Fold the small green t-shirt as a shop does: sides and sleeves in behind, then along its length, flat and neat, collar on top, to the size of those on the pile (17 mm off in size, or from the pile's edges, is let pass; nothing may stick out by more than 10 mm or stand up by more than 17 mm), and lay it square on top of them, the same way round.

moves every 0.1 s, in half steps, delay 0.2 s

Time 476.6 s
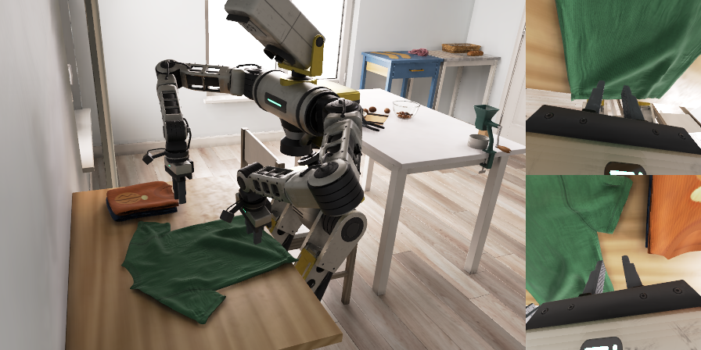C524 R440659551503600493450507586031e426578620 L498663513504595530451476584031e528591439

R455510489501502503500 L477500574487500501500e398512561
R457512488 L484502574489500502503e410514569
R460514487499500502500 L489502573489500502500
R463514490499500502503 L491502571487500501500
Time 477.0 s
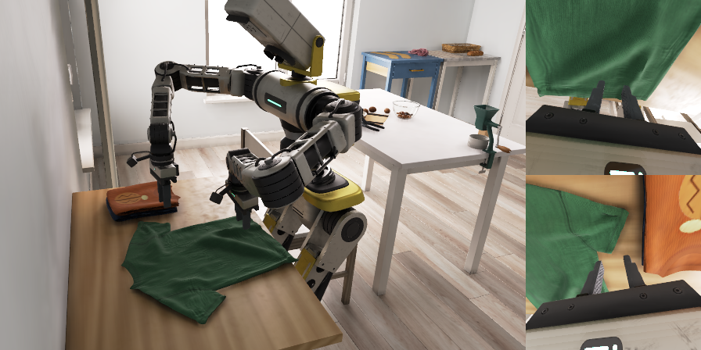C524 R430661548502600494451506587036e426579618 L492663530504598521451484585031e505593452

R467514492 L492504569487500501500
R474512492501500503500 L494504566489500502500
R486508495 L496506563492500502500
R496504499 L498508557493500503500
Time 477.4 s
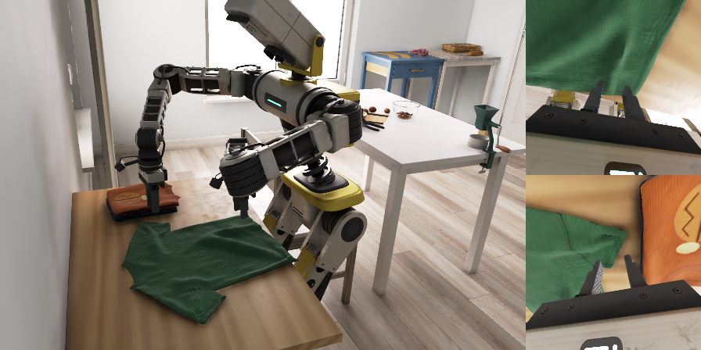C524 R422664546501600494451506587039e425581615 L490663546503599511451492587034e490597471

L498510552495500504500
L502514547495500504500
L504514541496500502500
L502512533496502502500
